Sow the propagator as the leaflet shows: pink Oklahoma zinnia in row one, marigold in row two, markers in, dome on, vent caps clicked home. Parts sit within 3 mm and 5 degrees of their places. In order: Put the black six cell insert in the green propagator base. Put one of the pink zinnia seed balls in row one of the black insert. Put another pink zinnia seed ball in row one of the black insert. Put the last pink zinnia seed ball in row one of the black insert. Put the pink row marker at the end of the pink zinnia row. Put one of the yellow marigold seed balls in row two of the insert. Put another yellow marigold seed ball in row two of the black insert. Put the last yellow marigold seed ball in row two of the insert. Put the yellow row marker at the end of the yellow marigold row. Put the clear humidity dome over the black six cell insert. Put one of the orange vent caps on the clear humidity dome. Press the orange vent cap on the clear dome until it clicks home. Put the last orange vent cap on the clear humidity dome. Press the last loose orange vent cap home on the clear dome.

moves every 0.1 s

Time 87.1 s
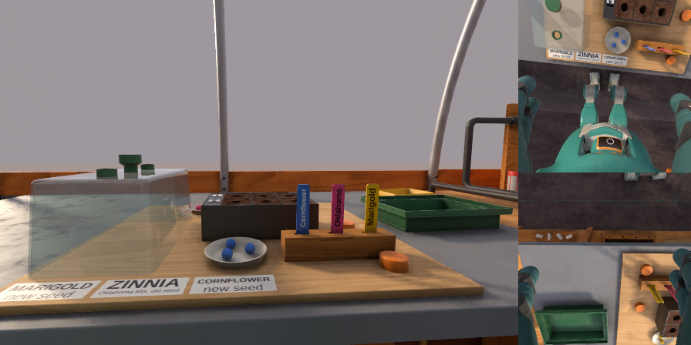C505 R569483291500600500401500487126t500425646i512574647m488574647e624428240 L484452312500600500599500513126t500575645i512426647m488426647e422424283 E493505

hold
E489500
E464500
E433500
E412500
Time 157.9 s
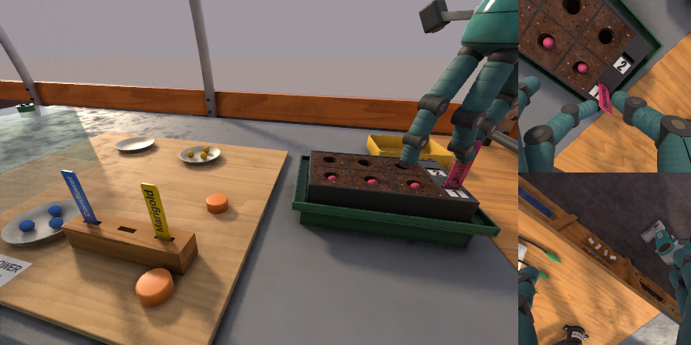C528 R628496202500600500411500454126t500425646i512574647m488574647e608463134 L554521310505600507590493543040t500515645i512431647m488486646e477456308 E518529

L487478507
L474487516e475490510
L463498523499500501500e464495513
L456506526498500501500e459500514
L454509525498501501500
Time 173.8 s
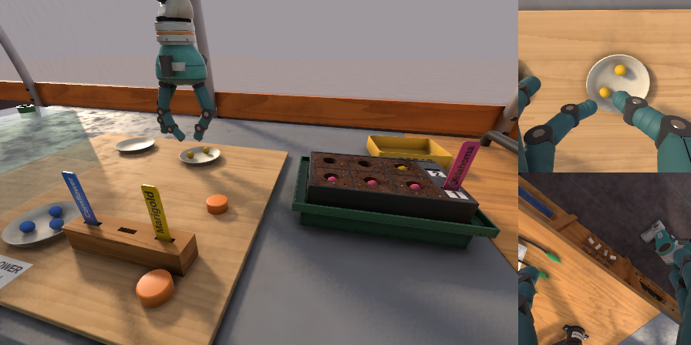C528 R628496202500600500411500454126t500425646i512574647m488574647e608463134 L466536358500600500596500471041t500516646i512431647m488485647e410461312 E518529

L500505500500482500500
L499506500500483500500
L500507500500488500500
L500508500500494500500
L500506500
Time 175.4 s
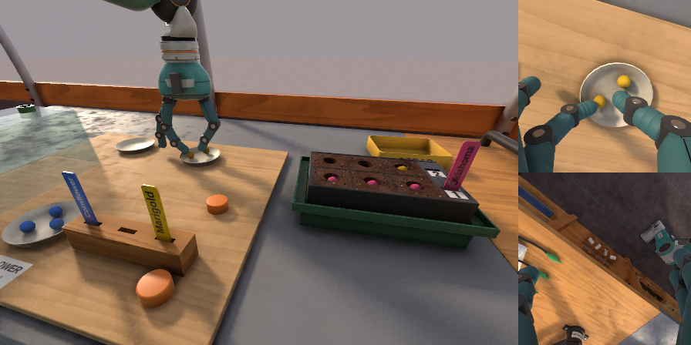C528 R628496202500600500411500454126t500425646i512574647m488574647e608463134 L467542358500600500600500492041t500516646i512431647m488485647e411464312 E518529

L505500500
L503500500
hold
L499497500
L499494500
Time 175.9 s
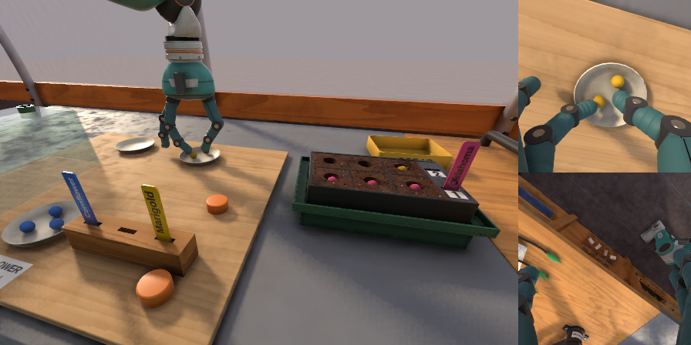C528 R628496202500600500411500454126t500425646i512574647m488574647e608463134 L468542358500600500600500492041t500516646i512431647m488485647e412464313 E518529

hold
hold
hold
L499496500500503500500
L499492499500508500500
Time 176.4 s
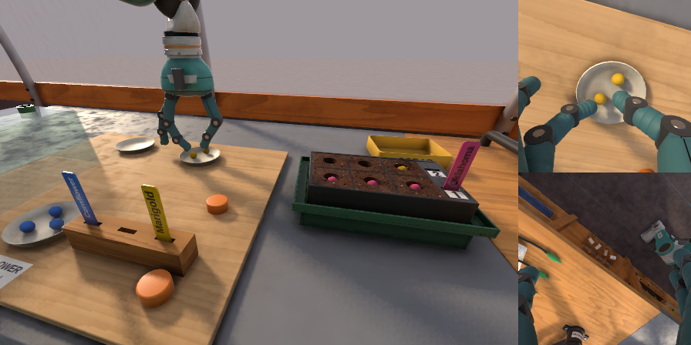C528 R628496202500600500411500454126t500425646i512574647m488574647e608463134 L468540358500600500600500491041t500516646i512431647m488485647e411464312 E518529

L500491500501512500500
L501495500500515500500
L501497500500517500500
L501497499500518500500
L500497498500517500500
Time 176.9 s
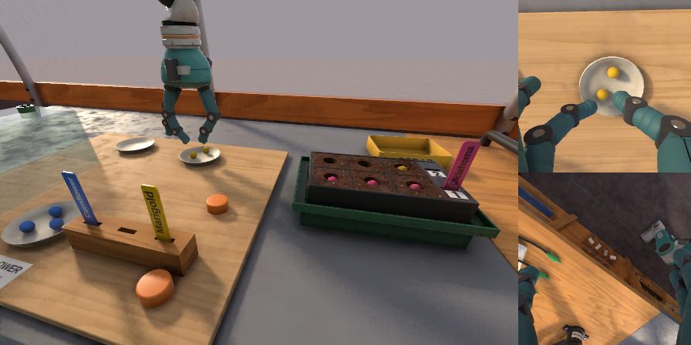C528 R628496202500600500411500454126t500425646i512574647m488574647e608463134 L468537358500600501593500463041t500516646i512431647m488485647e411462312 E518529

L499497498500517500500
L499498497500517501500
L499499497500517501500
L500500498500517500500e499497500
L500502499500517500500
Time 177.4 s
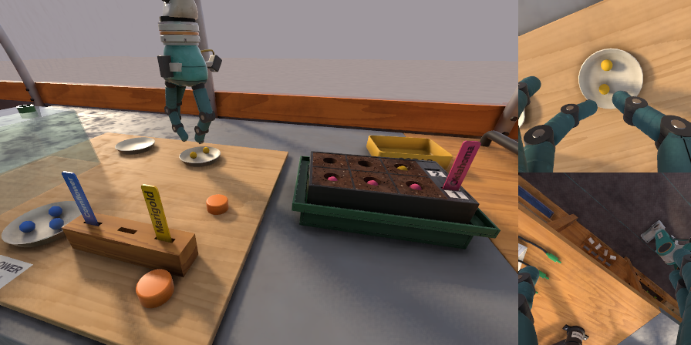C528 R628496202500600500411500454126t500425646i512574647m488574647e608463134 L468536357500600501577501436041t500516646i512431647m488485647e410462312 E518529

L500503499499517500500
L500503499500517500500
L500504499500517500500
L500504499500516500500
L500507500500510500500
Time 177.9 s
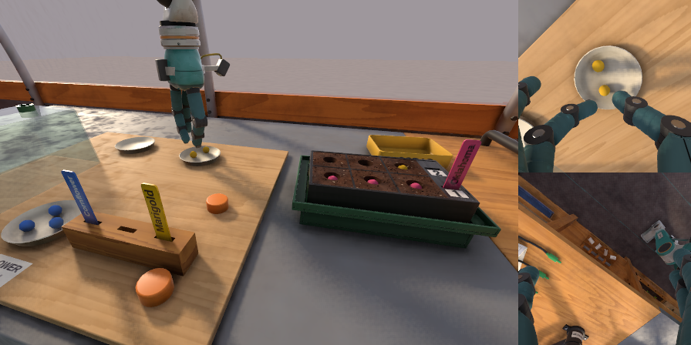C528 R628496202500600500411500454126t500425646i512574647m488574647e608463134 L468537356500600500553501415041t500516646i512431647m488485647e410462312 E518529

L500510500
L500508500
L500503500500500500500
hold
hold
L501501500500504500500
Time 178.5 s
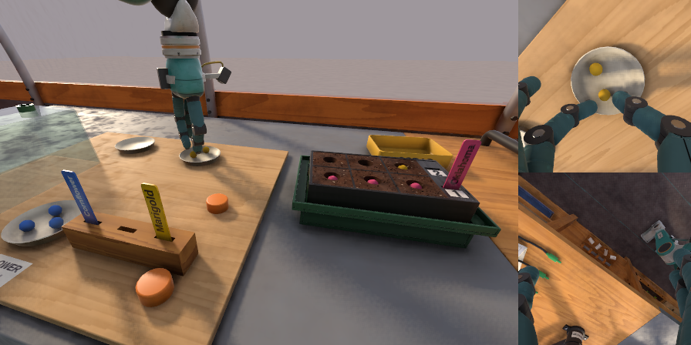C528 R628496202500600500411500454126t500425646i512574647m488574647e608463134 L468540356500600500550501413041t500516646i512431647m488485647e410464312 E518529

L501502500500508500500
L501503500500509500500
L500503500499508500500
L500506499499505500500
L499508499500502500500
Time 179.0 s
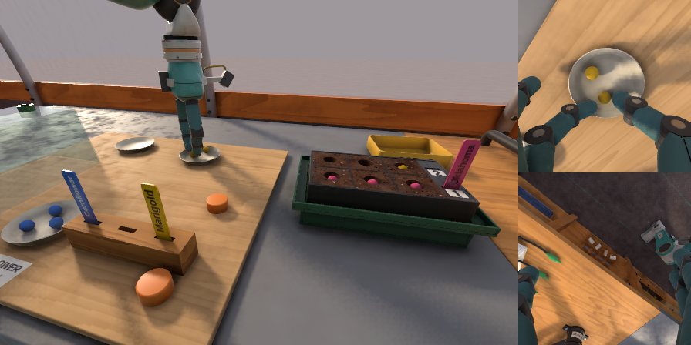C528 R628496202500600500411500454126t500425646i512574647m488574647e608463134 L468542356500600500538500407041t500516646i512431647m488485647e411465312 E518529

L499506499
hold
hold
Lt500496500m500503500
hold
Lt500496500m500503500
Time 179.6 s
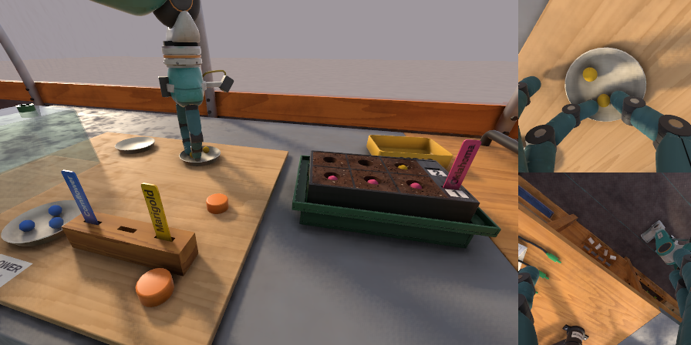C528 R628496202500600500411500454126t500425646i512574647m488574647e608463134 L468544356500600500538500407037t500514646i512431647m488487647e411466312 E518529

Lm500504499
Lt500498499m500504499
Lt500496499m500504499
Lt500495498m500505498
Lt500494498
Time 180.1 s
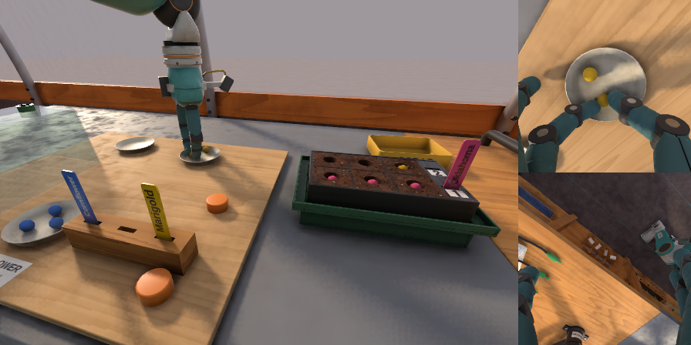C528 R628496202500600500411500454126t500425646i512574647m488574647e608463134 L468544356500600500538500407034t500511646i512431647m488489647e411466312 E518529

hold
hold
L502491500t500496499
L505481499
L513476494
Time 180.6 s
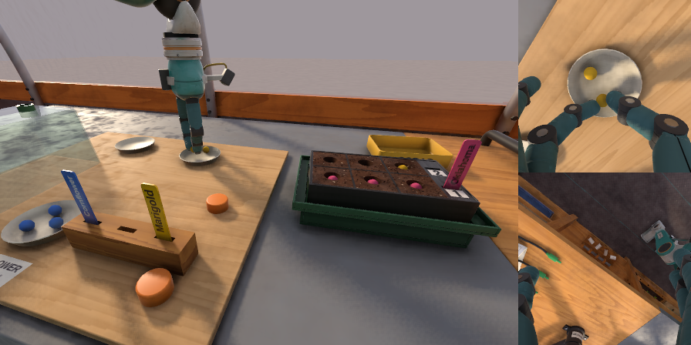C528 R628495202500600500411500454126t500425646i512574647m488574647e608463134 L469541356500600500538500407033t500510645i512431647m488488647e411464312 E518529

L523479489
L534483484e519491506
L542486481e525492507
L547489480
L549492479
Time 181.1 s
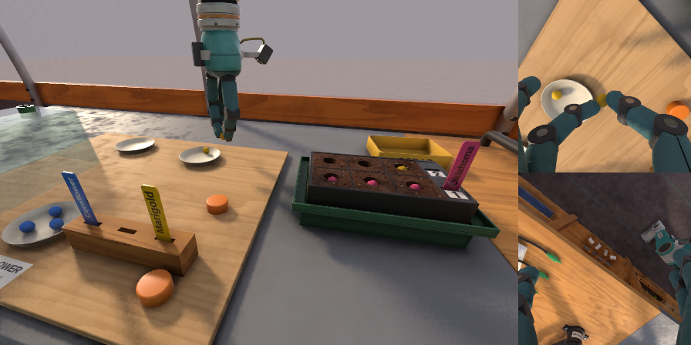C528 R628496202500600500411500454126t500425646i512574647m488574647e608463134 L488531347500600500538500407033t500510646i512431647m488488647e421460315 E518529

L551493479
L551494478
L552494478
L552494479
L550495480
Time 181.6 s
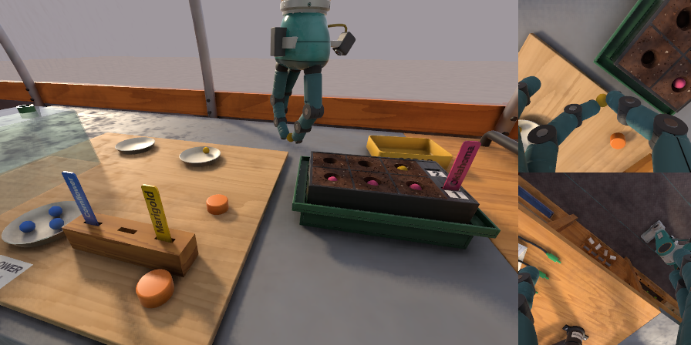C528 R628496202500600500411500454126t500425646i512574647m488574647e608463134 L515528335499600500538500407033t500510646i512431647m488488647e444461317 E518529

L546497481500500499500
L540499483
L534502485
L526507489
L517512492
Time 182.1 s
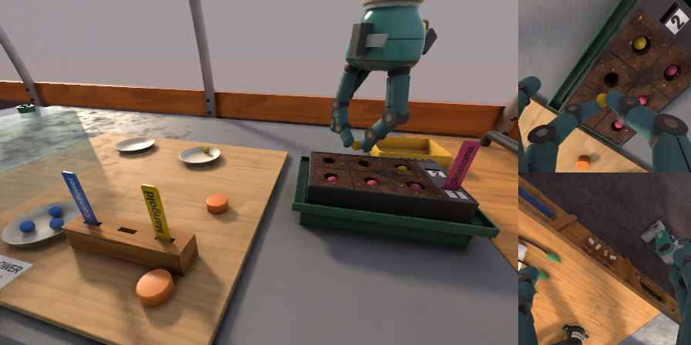C528 R628496202500600500411500454126t500425646i512574647m488574647e608463134 L536528327500600500538500407033t500510646i512431647m488488647e462462314 E518529

L508512496
L502509499
L499505501
hold
hold
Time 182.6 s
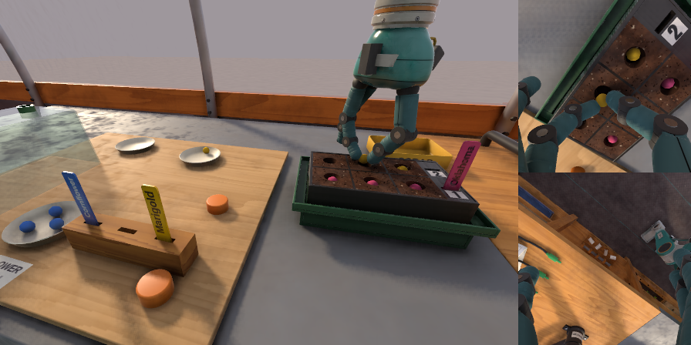C528 R628496202500600500411500454126t500425646i512574647m488574647e608463134 L538532326500600500538500407033t500510646i512431647m488488647e464464314 E518529

hold
L501501500
L502502500
hold
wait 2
Lt500502499m500497500
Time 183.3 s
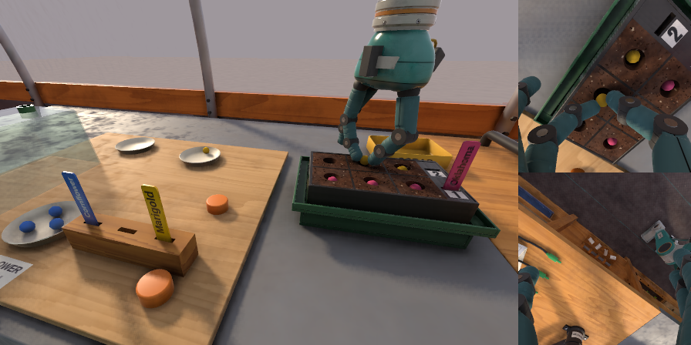C528 R628496202500600500411500454126t500425646i512574647m488574647e608463134 L538533326500600500538500407033t500510646i512431647m488488647e465465313 E518529

hold
Lt500502499
Lt500503500
Lt500505501
Lt500504501
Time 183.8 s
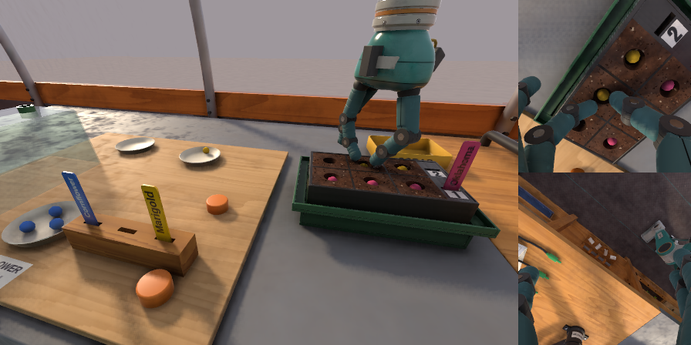C528 R628496202500600500411500454126t500425646i512574647m488574647e608463134 L538533326500600500538500407038t500514645i512431647m488486647e465465313 E518529

hold
hold
Lt500499500
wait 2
L497493502500499500500
L492487505500498500500
L484487510500496500500t500501500
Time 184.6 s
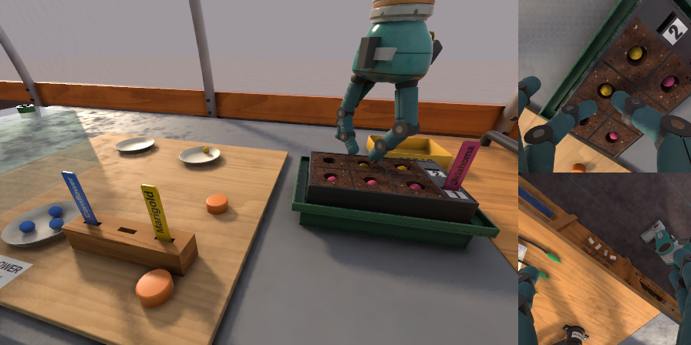C528 R628496202500600500411500454126t500425646i512574647m488574647e608463134 L537531326500600500539500408040t500515646i512431647m488486647e463463314 E518529

L476492515500495500500e478491506
L467497520500493500500
L461500522500492500500
L455503524500491500500
L453505525500491500500
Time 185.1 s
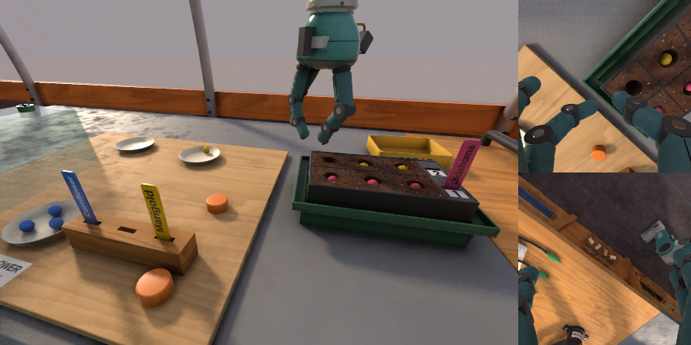C528 R628496202500600500411500454126t500425646i512574647m488574647e608463134 L521528336500600500549500413041t500516646i512431647m488486647e447460317 E518529

L452507525500490501500
L454507524500490501500
L455506525500490500500
L455505526500491500500
L457505525500491500500
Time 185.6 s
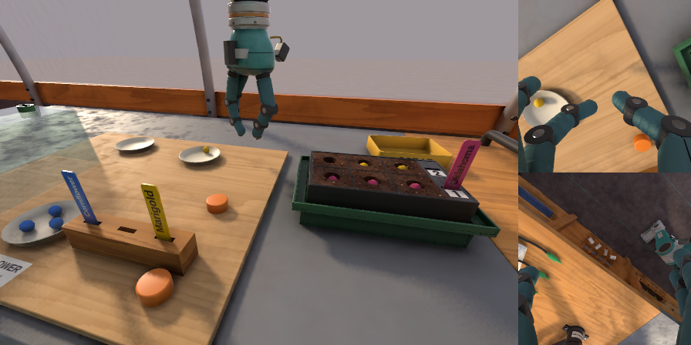C528 R628496202500600500411500454126t500425646i512574647m488574647e608463134 L493531351500600500565500424041t500516646i512431647m488486647e428462317 E518529

L461506524500491500500
L464508521500493500500
L467510519500494500500
L475512514500495501500
L483513510500496501500
